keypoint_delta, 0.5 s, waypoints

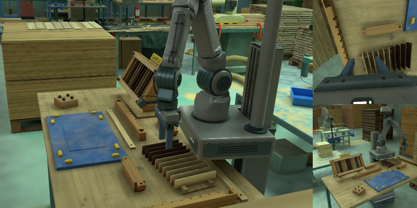R 54 550 1112, 1 100 1, -31 -1 95, 62. Base. Camera 754, 1 35 94, 100 -4 0

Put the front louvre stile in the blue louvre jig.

R532606369501501500495501498 B500500500
